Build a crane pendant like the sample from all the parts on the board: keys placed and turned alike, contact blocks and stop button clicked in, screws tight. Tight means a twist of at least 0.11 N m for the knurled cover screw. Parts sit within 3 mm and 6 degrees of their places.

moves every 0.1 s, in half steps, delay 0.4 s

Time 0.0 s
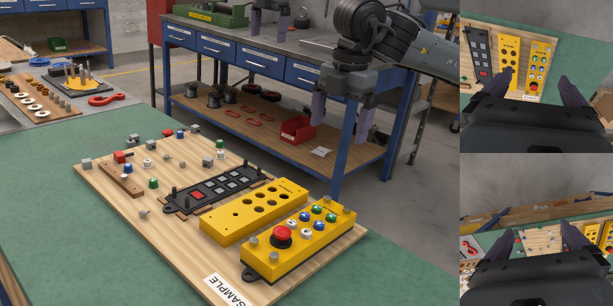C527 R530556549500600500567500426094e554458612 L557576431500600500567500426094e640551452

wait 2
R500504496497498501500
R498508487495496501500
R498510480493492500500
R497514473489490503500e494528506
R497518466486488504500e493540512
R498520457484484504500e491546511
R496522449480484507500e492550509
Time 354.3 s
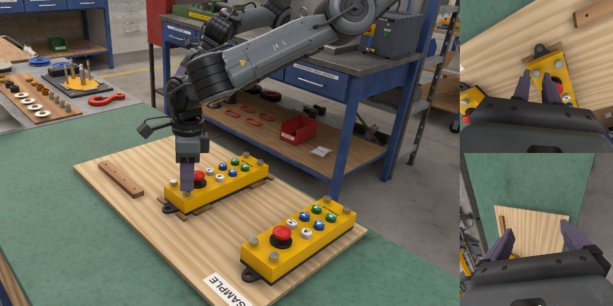C527 R468600543454585474548549573094e544550632 L483612439497600502481498598026e559526448

L524500484527422509500e552542507
L525500485526424506500e549542515
L532498489525426505500e552544522
L546494492516426505500
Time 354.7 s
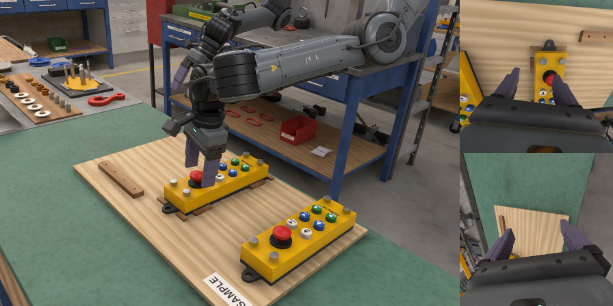C527 R468600543454585474548549573094e544550632 L489608436488599510441485579066e569534444

L561490499507426504500
L575486507499426506500e603564570
L583482509494424510500e619556582
L584482510495424513500
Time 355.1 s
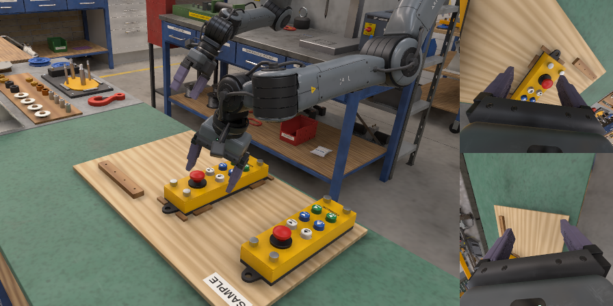C527 R468600543454585474548549573094e544550632 L495607433474595517409470529093e581543447

L584482508497428517500
L580482506497432521500
L569484506498440522500e654466468
L548492505499456521500e610460456
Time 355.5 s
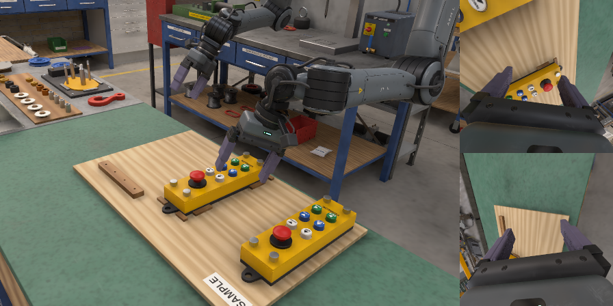C527 R468600543454585474548549573094e544550632 L512603434463593497410464474093e604556462

L528498500501474514500e564470466
L512500500500490507500e526486483
L502500501499498502500e506496494
hold
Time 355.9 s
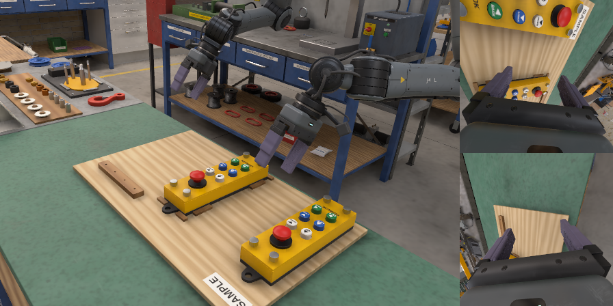C527 R469600543454585474548549573094e544550632 L529600435456587476439452437093e637555465

hold
L484504500510486499460
L462512501522468499460
L441518505531450499460
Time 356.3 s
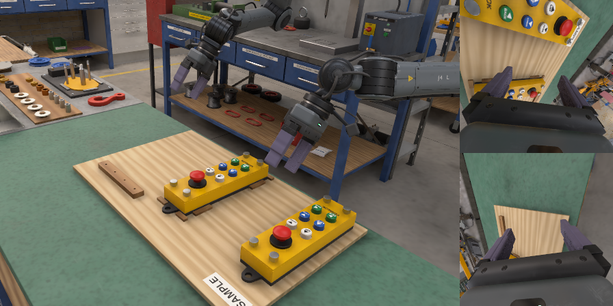C527 R468600543454585474548549573094e544550632 L531600435454585473447449432093e646552460

L432520504536438498500
L427522506539434497500
L425522505536430494460
L427520506533428492462
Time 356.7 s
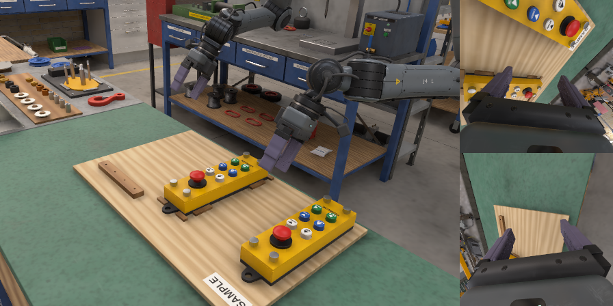C527 R468600543454585474548549573094e544550632 L526602435459588475459458419093e638556466

L426520503530428492500
L427522506527426490500
L427520506523426488500
L426518503520426486500
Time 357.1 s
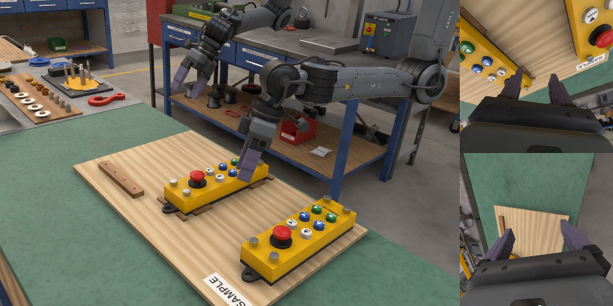C527 R468600543454585474548549573094e544550632 L509607436473595484508485401053e612560475

L428518504518428485500
L442518503513440487500
L460520504509458489500
L482526503504476493500
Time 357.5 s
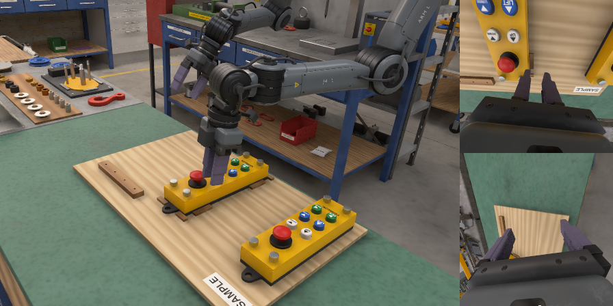C527 R468600543454585474548549573094e544550632 L493612437488599493560501420026e587555473

L493526500
L500528500500498500500
L500526500500500500474
L500516500
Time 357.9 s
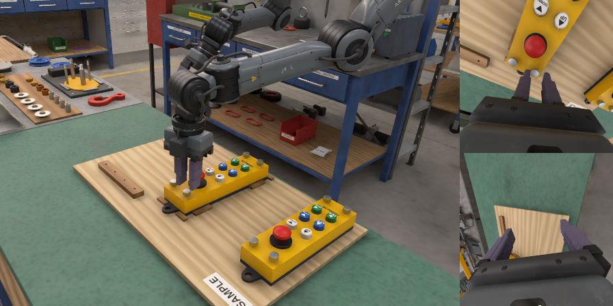C527 R468600543454585474548549573094e544550632 L481616438500600500587500451026e564542471

L500504500
hold
hold
hold
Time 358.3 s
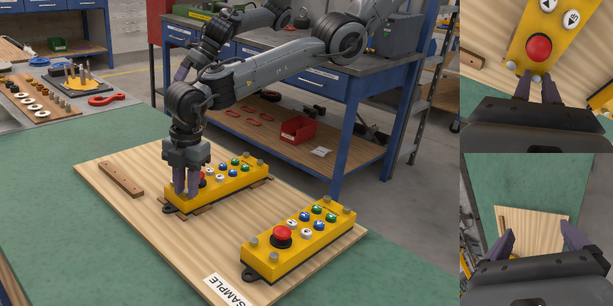C527 R468600543454585474548549573094e544550632 L481622438501600500588499453026e560538470

L500500500500508500500
L500500500500550500500
L500500500500594500500
L500500500500612500500
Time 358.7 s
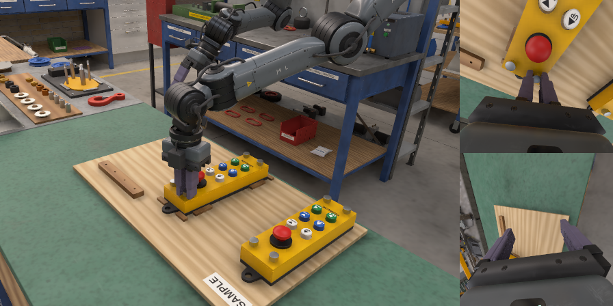C527 R468600543454585474548549573094e544550632 L481622438500600500588499452017e560538470

L500500500500618500500
L500500500501618498500
L501500498501616498500
L501500498500604500500
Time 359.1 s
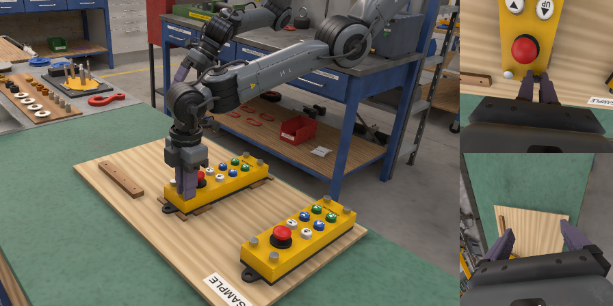C527 R468600543454585474548549573094e544550632 L481622438500600499556500417017e562539468

L503500499500588500500
L501500498500564500500
L499500497500542500500
L501500498498522499500
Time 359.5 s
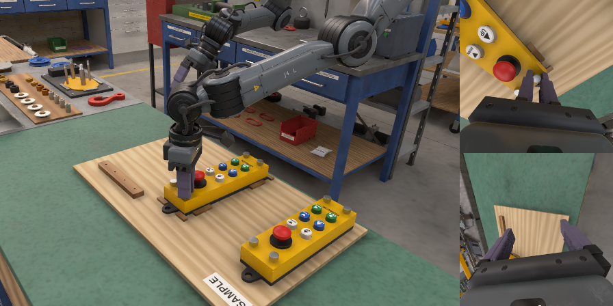C527 R468600543454585474548549573094e544550632 L481622438500600500472500404017e562537462

hold
hold
L499500497500500500510
hold
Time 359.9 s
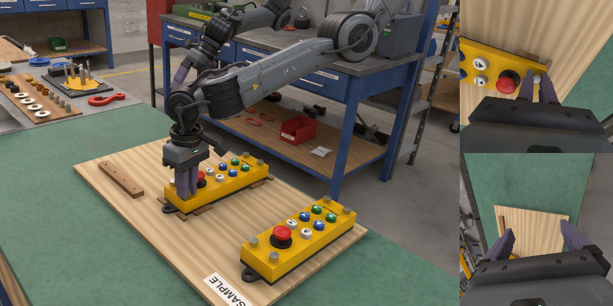C527 R468600543454585474548549573094e544550632 L481622438500600500435500424016e561534458

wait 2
L500500500
hold
L501492503
L500474500
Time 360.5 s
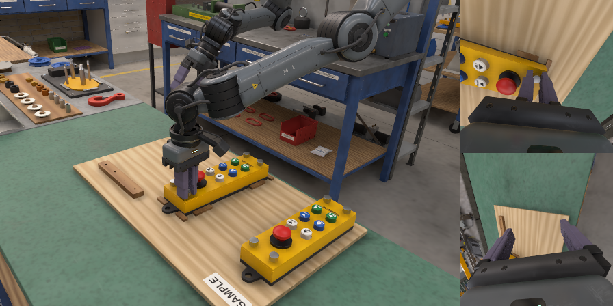C527 R468600543454585474548549573094e544550632 L481622438500600500434500425022e561534458

L506450506500494500500
L516430516500482500500
L536434530500462500500
L551454544500442500500
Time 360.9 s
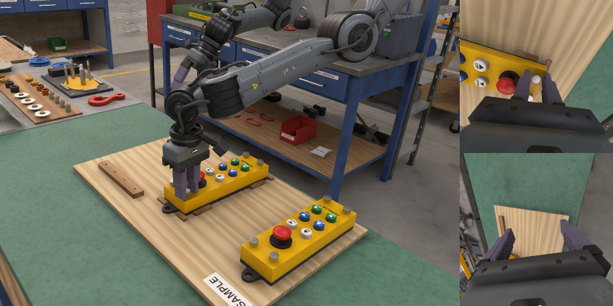C527 R468600543454585474548549573094e544550632 L481621438500600500434500425026e561535458

L563478554501428498500
L568494561501418498500
L572500563500414500500
L572502563500414500500
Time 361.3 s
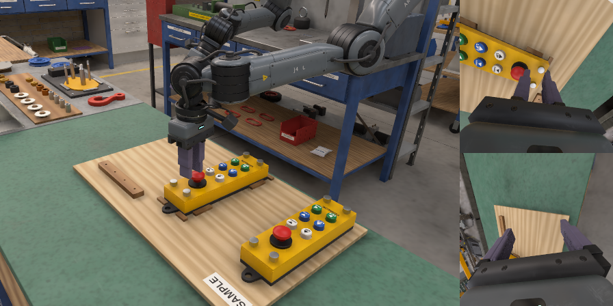C527 R468600543454585474548549573094e544550632 L485607442499600499446499416026e569543464

L572502563501414498500
L570502562501414498500
L568506561500418500500
L568514559500422500500
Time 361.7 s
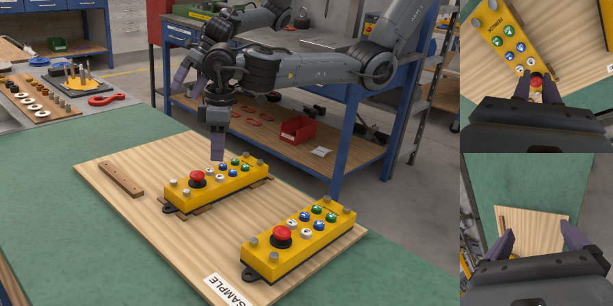C527 R468600543454585474548549573094e544550632 L502604456499600499512499401026e590557481

L557532550500434500500
L538554534500456500500
L521558519503476499500
L510546511502488501500
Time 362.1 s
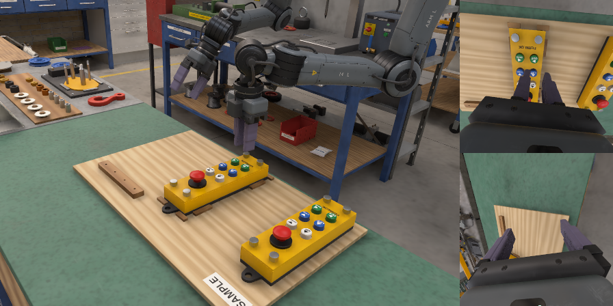C527 R468600543454585474548549573094e544550632 L515605468500600499564500423026e603560485

L502534504500496500500
L500530500
L498522499500500500474
hold
